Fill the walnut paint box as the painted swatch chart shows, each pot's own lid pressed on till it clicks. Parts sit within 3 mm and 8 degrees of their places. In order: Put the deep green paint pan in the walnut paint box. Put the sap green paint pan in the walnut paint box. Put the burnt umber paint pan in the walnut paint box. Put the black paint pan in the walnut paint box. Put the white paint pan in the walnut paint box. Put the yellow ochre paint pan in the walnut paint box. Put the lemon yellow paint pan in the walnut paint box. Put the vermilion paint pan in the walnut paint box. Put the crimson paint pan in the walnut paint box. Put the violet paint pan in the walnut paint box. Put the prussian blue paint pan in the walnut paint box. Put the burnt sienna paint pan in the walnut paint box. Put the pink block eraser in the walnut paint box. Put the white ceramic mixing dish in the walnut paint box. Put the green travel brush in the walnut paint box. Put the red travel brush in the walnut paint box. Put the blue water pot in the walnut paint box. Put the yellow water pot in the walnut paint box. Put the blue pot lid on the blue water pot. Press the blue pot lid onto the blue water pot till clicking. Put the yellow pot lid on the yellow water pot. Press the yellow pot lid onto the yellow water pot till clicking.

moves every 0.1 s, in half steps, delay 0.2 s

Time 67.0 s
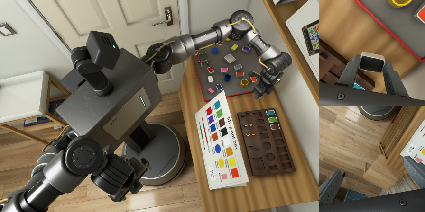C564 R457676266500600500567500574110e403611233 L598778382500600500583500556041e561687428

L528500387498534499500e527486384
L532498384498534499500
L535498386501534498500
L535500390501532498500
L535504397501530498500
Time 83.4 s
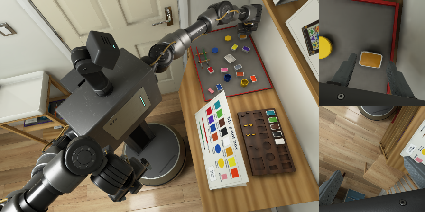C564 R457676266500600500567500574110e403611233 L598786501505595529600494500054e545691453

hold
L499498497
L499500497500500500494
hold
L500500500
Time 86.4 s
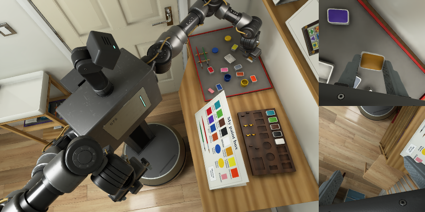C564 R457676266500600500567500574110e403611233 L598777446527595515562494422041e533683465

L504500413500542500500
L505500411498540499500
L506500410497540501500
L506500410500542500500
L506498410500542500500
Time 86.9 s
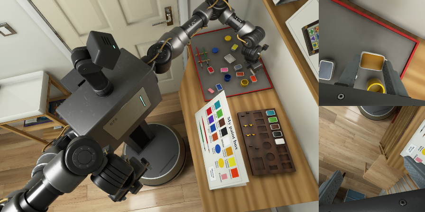C564 R457676266500600500567500574110e403611233 L599778423530595504530494405041e539684460

L506498410500542500500
L508500410498542499500
L507500412498540499500e535504459
L507500412499540502500
L510498411500540500500
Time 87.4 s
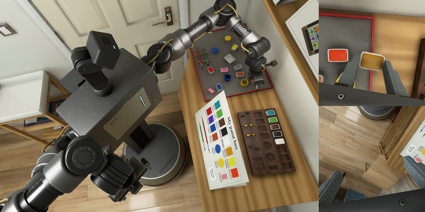C564 R457676266500600500567500574110e403611233 L601778400530595492493494400041e547686451

L508500410500542500500
L510500411500542500500
L509500413500540500500
L511498414500540500500
L512498412498540499500
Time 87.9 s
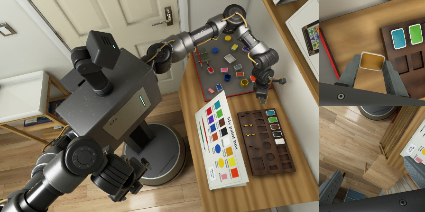C564 R457676266500600500567500574110e403611233 L603778377524595483458494410041e556688439

L512500412498542499500
L512500412500542500500e528498429
L511498414500542500500
L513498413500540500500
L512500415500540500500
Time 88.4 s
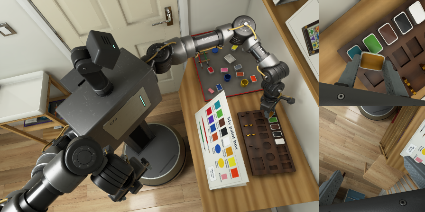C564 R457676266500600500567500574110e403611233 L606778355516595475428494431041e563689422

L513498413500540500500
L515498414501542498500
L515500414499542497500
L515500414498542499500
L516500417500540500500
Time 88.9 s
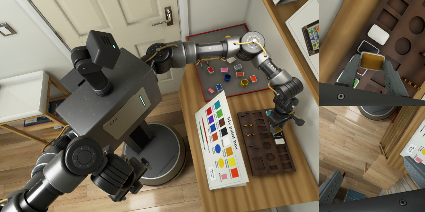C564 R457676266500600500567500574110e403611233 L610777333506595471408494462041e568689400

L515500423500536500500
L514504431500532500500
L510520456501520498500
L507532481501510498500
L503528499
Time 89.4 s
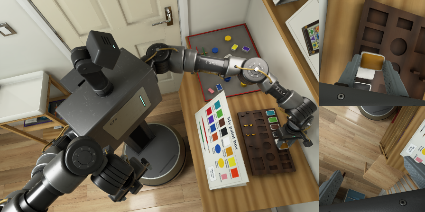C564 R457676266500600500567500574110e403611233 L614778313496595470400494493041e567691370

hold
hold
hold
L499508502500498500500
L501516503
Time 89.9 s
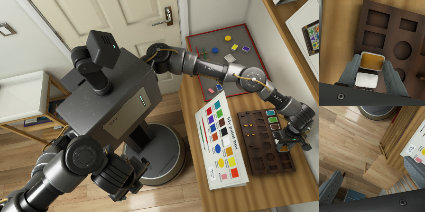C564 R457676266500600500567500574110e403611233 L614783312496595470400494496041e564695363

L501522503500498500500
L502520501
L500512500
hold
hold
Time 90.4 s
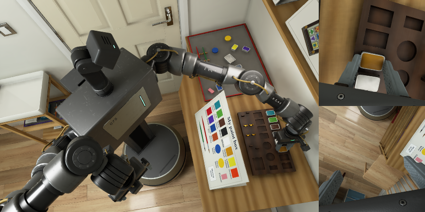C564 R457676266500600500567500574110e403611233 L614787312496595470400494494041e563698361

hold
L500502500500500500510
hold
hold
hold
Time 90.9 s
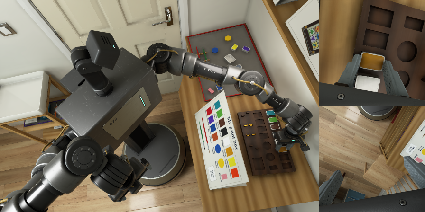C564 R457676266500600500567500574110e403611233 L614787312496595470400495494048e563698361

L499494502
L499472506
L496450518500498500500
L490452553500492500503
L482470591500486500500
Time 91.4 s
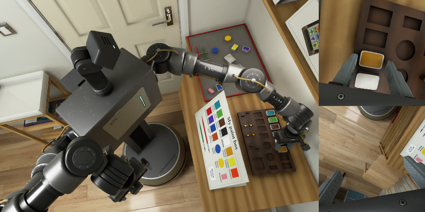C564 R457676266500600500567500574110e403611233 L614784313497595470400495494051e564697363

L479488617500484500500
L477496620498484499500
L475500619500484500500
L474500617500484500500
L475498615500484500500
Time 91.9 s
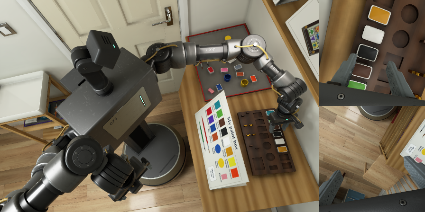C564 R457676266500600500567500574110e403611233 L610778338501595470402496482054e569689396

L475500619500482500500
L476500617500484500500
L476500617500484500500
L476500617501484498500
L476500617503482499500
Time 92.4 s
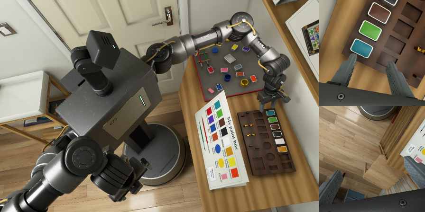C564 R457676266500600500567500574110e403611233 L604778367506595470405496468054e561688427

L476500617502484501500
L476500617500484500500
L476500617500484500500
L477500616501484498500
L479500617501484498500e437490561
